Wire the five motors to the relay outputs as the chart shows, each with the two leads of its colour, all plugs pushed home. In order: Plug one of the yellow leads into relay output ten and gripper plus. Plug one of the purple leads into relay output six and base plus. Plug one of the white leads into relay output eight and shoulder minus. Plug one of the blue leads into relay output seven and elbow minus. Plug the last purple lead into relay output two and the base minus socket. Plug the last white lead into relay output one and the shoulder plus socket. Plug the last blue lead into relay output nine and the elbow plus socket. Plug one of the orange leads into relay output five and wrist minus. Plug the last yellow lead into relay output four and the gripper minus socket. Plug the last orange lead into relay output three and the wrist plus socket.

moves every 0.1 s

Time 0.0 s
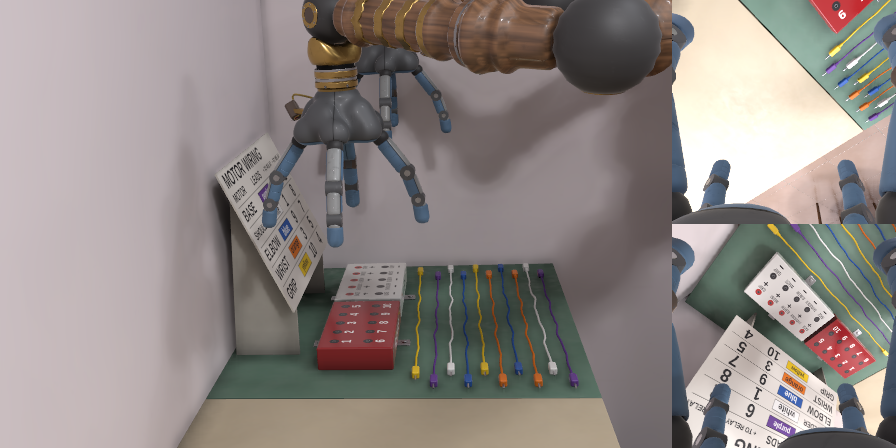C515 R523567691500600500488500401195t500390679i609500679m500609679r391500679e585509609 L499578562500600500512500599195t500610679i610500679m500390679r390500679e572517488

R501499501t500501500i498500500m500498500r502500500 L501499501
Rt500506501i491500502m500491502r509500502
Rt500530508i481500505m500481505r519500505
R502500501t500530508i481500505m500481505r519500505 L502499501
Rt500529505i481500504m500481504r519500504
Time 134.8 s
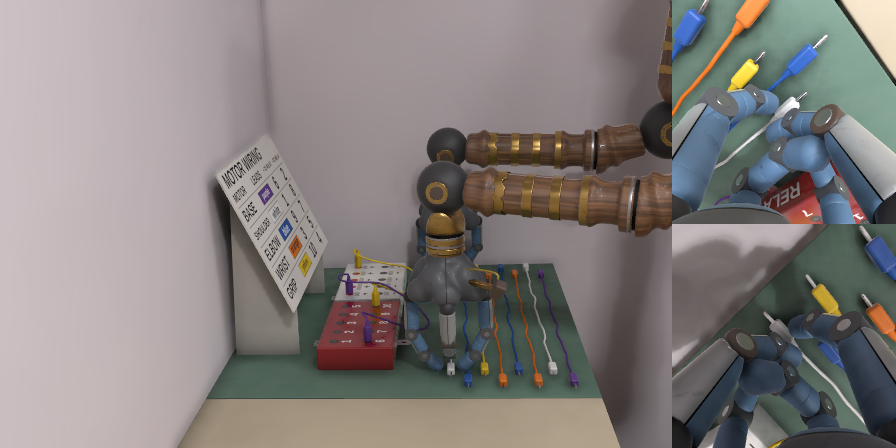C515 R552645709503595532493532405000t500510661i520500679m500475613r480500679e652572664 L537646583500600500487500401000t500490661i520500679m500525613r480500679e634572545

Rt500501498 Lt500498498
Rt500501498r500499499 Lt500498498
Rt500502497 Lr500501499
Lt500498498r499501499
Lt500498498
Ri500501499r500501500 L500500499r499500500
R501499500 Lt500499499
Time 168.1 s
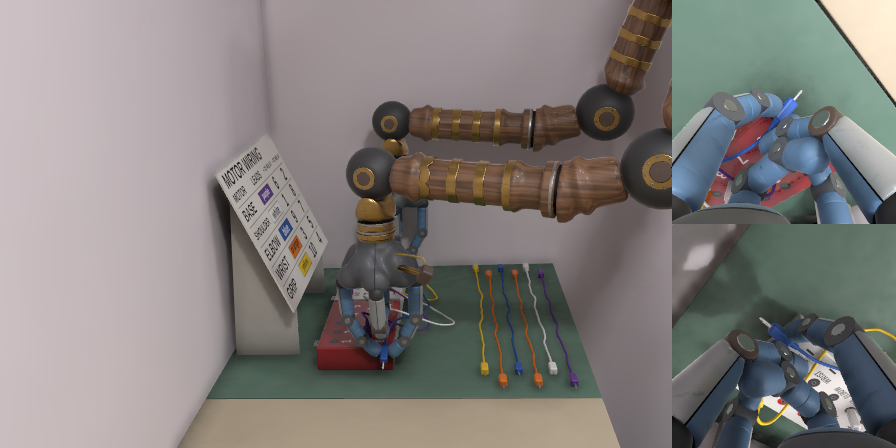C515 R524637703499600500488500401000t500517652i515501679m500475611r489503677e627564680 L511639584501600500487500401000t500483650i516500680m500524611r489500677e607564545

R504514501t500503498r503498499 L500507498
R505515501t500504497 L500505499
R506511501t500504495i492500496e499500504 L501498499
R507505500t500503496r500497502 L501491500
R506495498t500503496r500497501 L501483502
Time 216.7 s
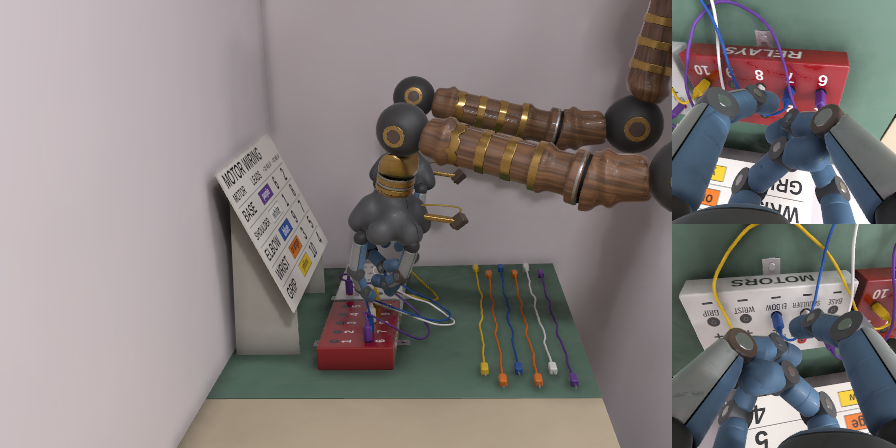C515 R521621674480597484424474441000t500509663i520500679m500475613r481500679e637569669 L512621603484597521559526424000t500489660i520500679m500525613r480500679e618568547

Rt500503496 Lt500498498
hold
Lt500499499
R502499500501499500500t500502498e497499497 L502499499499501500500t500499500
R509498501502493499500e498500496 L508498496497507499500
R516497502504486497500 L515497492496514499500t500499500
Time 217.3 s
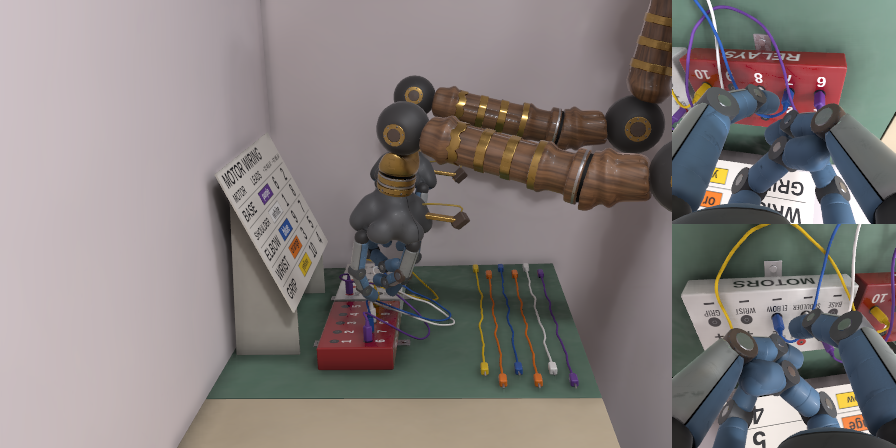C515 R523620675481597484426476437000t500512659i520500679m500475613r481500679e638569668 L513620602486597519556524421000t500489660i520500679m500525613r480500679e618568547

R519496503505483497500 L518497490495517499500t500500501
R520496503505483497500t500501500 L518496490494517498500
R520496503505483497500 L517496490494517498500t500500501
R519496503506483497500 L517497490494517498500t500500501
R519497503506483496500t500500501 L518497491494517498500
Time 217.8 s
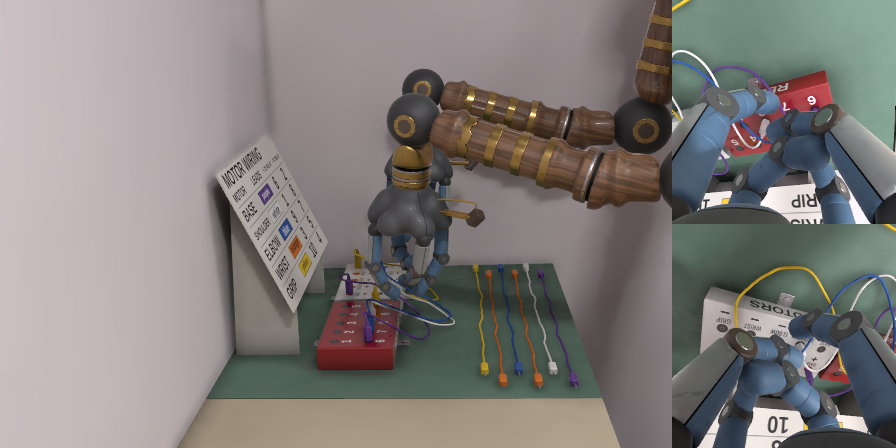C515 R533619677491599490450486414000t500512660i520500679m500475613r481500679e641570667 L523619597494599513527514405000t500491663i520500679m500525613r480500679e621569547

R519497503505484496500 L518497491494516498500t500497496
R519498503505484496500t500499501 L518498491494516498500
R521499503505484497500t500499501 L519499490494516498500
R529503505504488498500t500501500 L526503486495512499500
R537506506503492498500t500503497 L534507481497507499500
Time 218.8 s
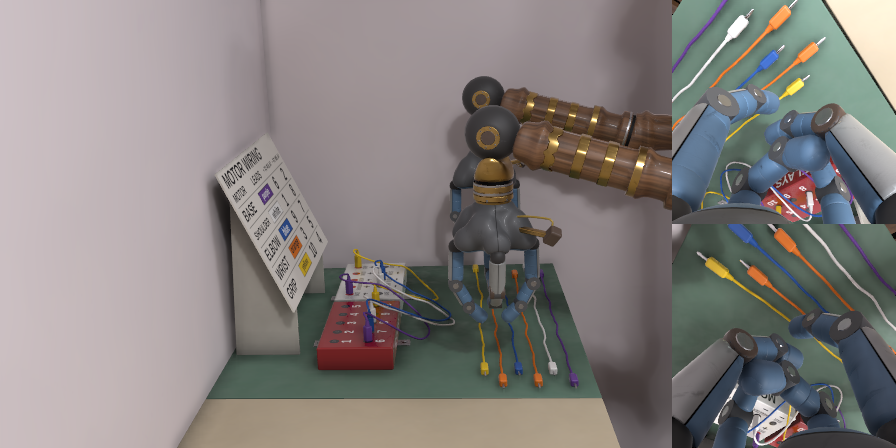C515 R571626686499600499483499401000t500511659i520500679m500475613r481500679e670572657 L557626579500600502493502400000t500489660i520500679m500525613r480500679e655572545

R546515509 L541515477499502500500t500500501
R547514509501498500500t500501500 L542514477498501500500t500500501e548492502
R545514508501498500500 L541514478498501500500t500500501
R536511507e529493494 L533512482499501500500t500500501
R526508505501499499500t500500501e521495499 L524508487499501499500
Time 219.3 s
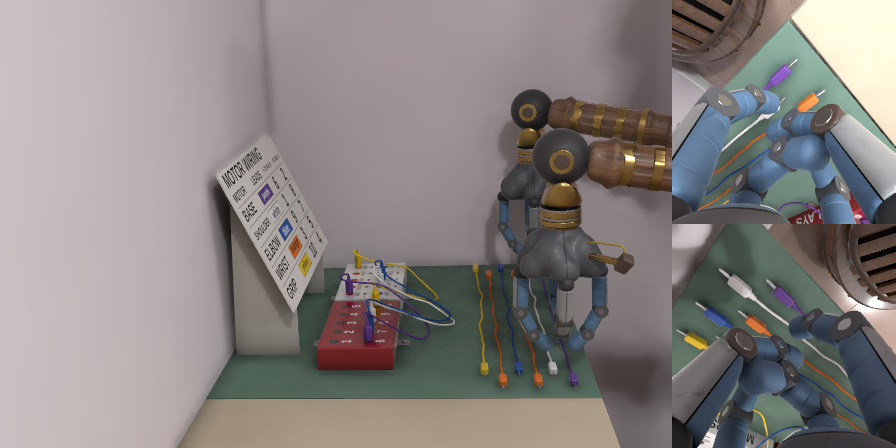C515 R594634691499600500486500401000t500512660i520500679m500475613r481500679e690569650 L579634568500600501490501401000t500491663i520500679m500525613r480500679e681568546

R513504502e510497500 L512504493499501499500t500497496
Rt500500501
R500500500t500500501
hold
R501502500t500501498 L501502500t500498497
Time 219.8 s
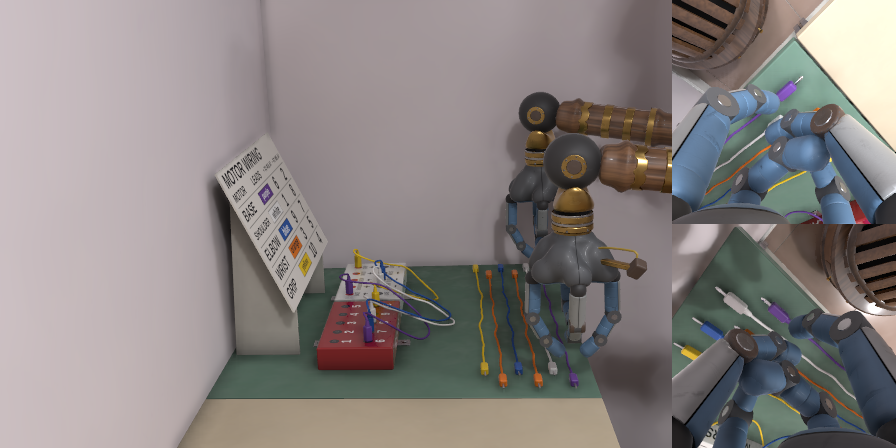C515 R597635692500600501487501401000t500509663i520500679m500475613r481500679e692568650 L582635566500600500489500401000t500489660i520500679m500525613r480500679e683567545

R501513501t500501498 L502512500500501500500
R501523503500499500500 L501522500
R501522502t500502497 L501522500500501501500
R501515500 L501516500
R501509500t500502497 L501509500
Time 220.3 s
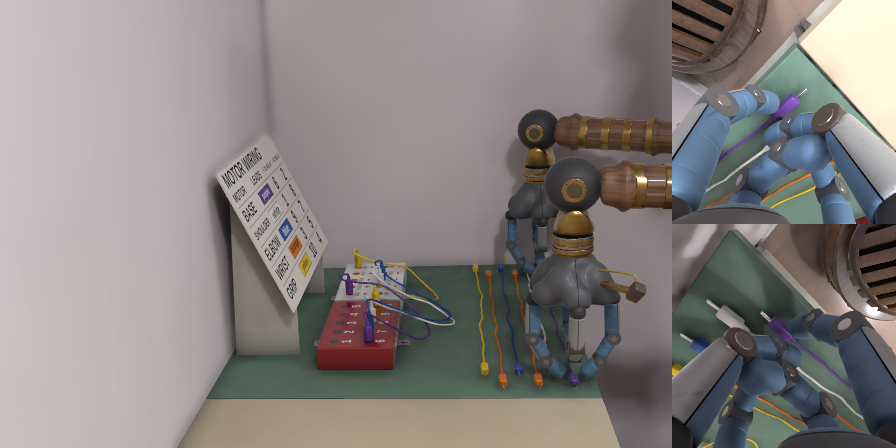C515 R597644693501600500488500401000t500510660i520500679m500475613r481500679e692568650 L582644566500600500488500401000t500488657i520500679m500525613r480500679e683567545

R501504500t500503497 L501505499t500499500
Lt500500501
R501500499 Lt500500501
Rt500501499 Lt500500502
Rt500501500 Lt500499500i500499499
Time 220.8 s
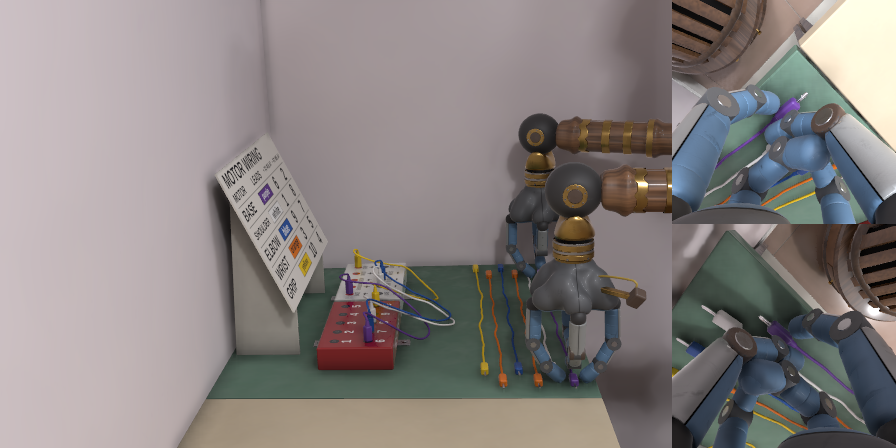C515 R597646693500600501488501401000t500512658i520500679m500475613r481500679e692568650 L582646566500600500488500401000t500489659i520500679m500525613r480500679e683567545

Rt500500501 Lt500493493i503499500r505500500
Rt500500501 Lt500493493i495500499
Rt500500501 Lt500494494i495500500r505500499
Lt500495495r507500498
Rt500502498 Lt500495495i494500498r507500497
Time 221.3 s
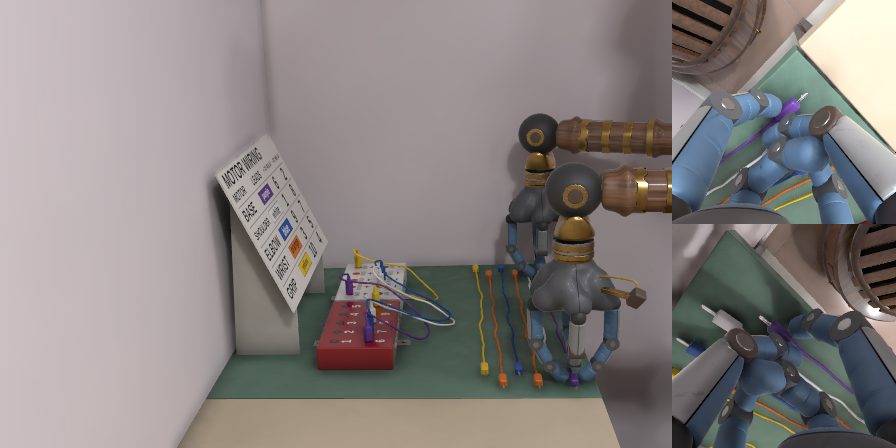C515 R597646693500600501488501401000t500511660i520500679m500475613r481500679e692568650 L582646566500600500488500401000t500486656i516500679m500524613r485500678e683567545

Rt500501498 Lt500495495i493500498r507500497
Lt500496495i492501497r508500496
Rt500502498 Lt500496495
Rt500502497 Lt500496495i494500497
Rt500502497 Lt500496495
Lt500496496
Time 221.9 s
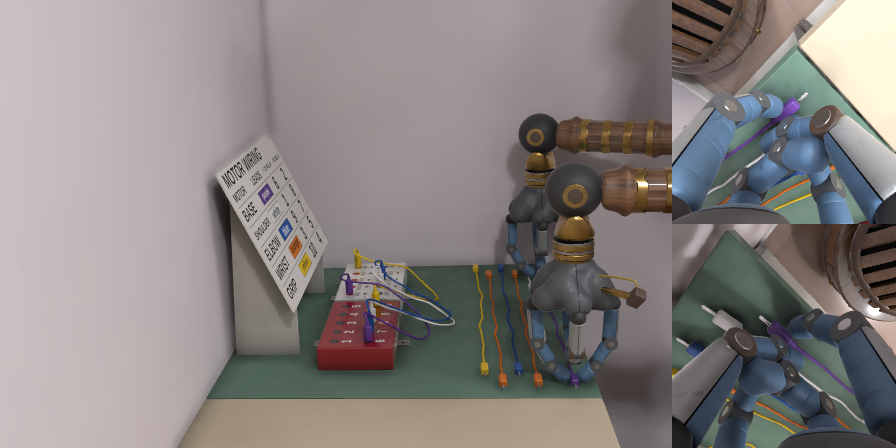C515 R597646693500600501487501401000t500512657i520500679m500475613r481500679e692568650 L582646566500600500488500401000t500483652i515500679m500525612r488500678e683567545

Lt500496497
Rt500501500
Rt500508492i495500500r505500500
Rr505500499
Ri495500499r506500499
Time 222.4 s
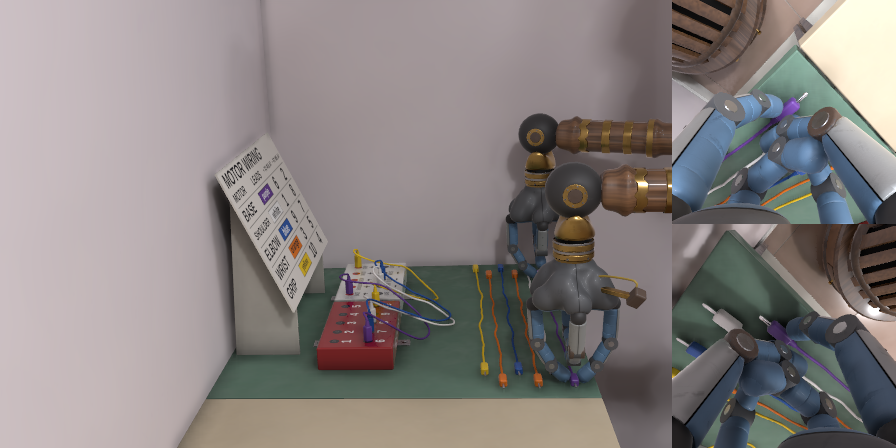C515 R597646693500600501488501401000t500516653i516500679m500476613r485500679e692568650 L582646566500600500488500401000t500483652i515500679m500524612r488500678e683567545

Rt500504496i493500497r507500497
Rt500504498i492500497r507500497
Rt500504496i492500496r508500496
hold
Rt500503496
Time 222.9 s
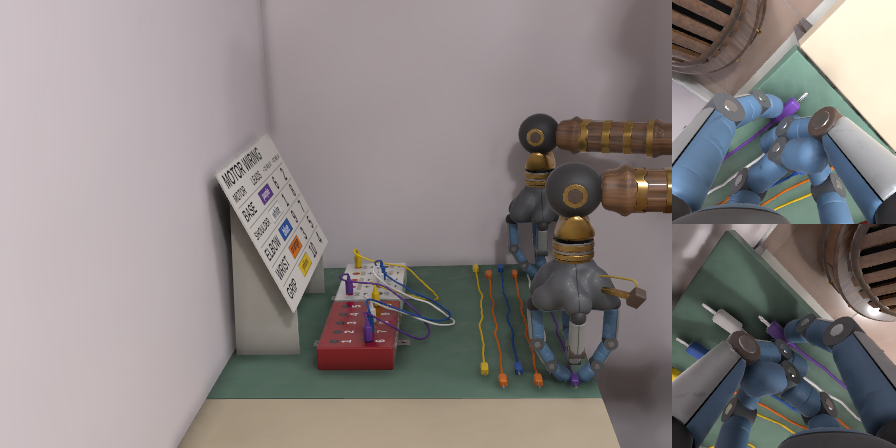C515 R597646693500600501488501401000t500517651i514500678m500476612r487500678e692568650 L582646566500600500488500401000t500483652i515500679m500524612r488500678e683567545

Rt500503496
Rt500503496
Rt500504495
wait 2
R501496500 L501496500
R499490500 L499491500
R493478501 L493479501
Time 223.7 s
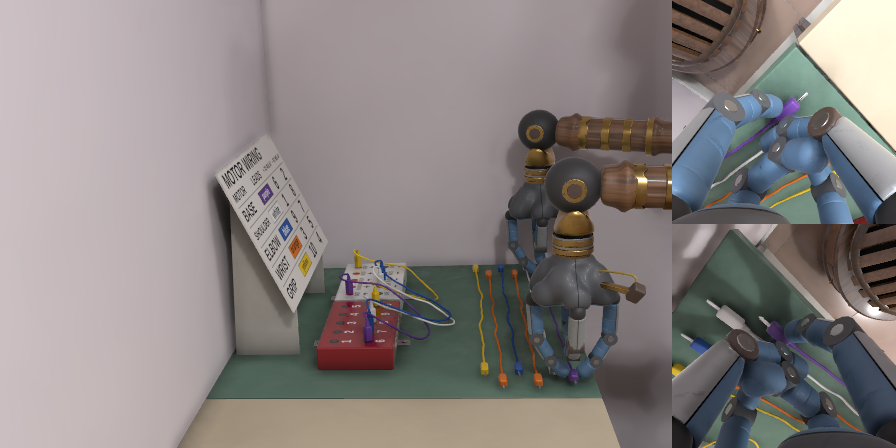C515 R597643693500600501487501401000t500517651i514500678m500476612r487500678e692568651 L581643566500600500488500401000t500483652i515500679m500524612r488500678e683567545

R485468502 L484469503
R474470505 L473470506
R464477507 L464476508
R459479507 L460480509500500499500
R460480507 L459480509
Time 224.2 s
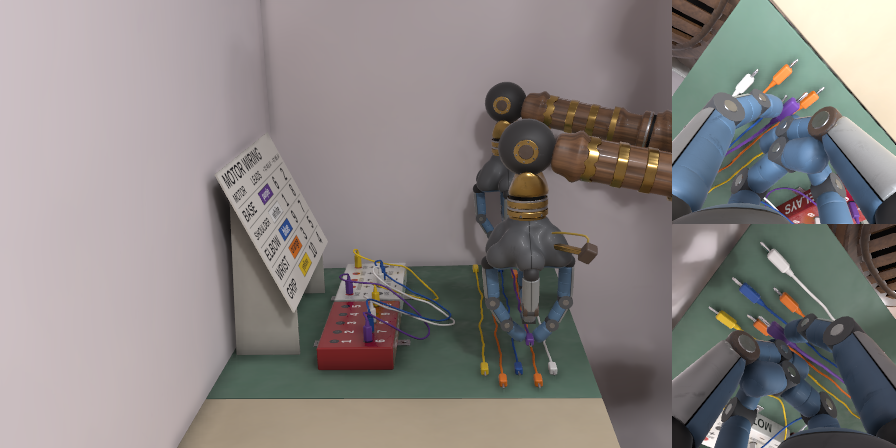C515 R581629696500600501487501401000t500517650i514500678m500476612r487500678e677571656 L566629569500600500488500401000t500483652i515500679m500524612r488500678e666571545

R461480507 L461480508
R462479507 L462479508
R462480507 L462480508
R460482507 L460482508
R458486507 L458487509
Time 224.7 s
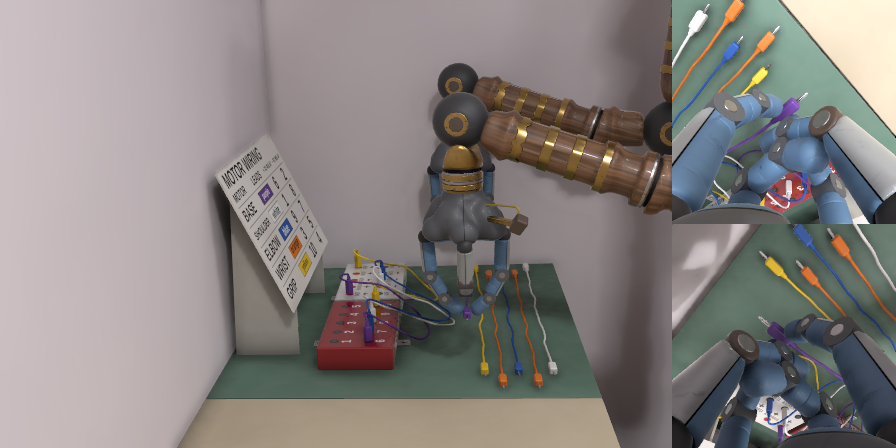C515 R556618700500600501487501401000t500518650i514500678m500476612r487500678e654572664 L541618574500600499488499401000t500483653i515500679m500524612r488500678e640572545

R457491507 L457492509
R457496507 L457496509
R458498508 L458499509
R459502507 L459503510
R461508506 L463509511
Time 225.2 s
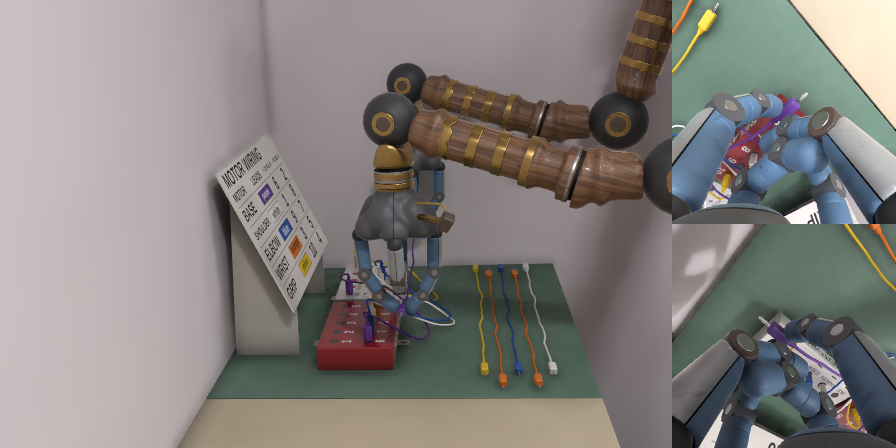C515 R532618703501600500488501401000t500517650i514500678m500476612r487500678e631567671 L516619579501600499488499401000t500483652i515500679m500524612r488500678e615567545

R472522502 L475522512
R485533498 L488533512
R495532496500500502500 L497532509
R500523496 L502523506
R502513497 L503512503
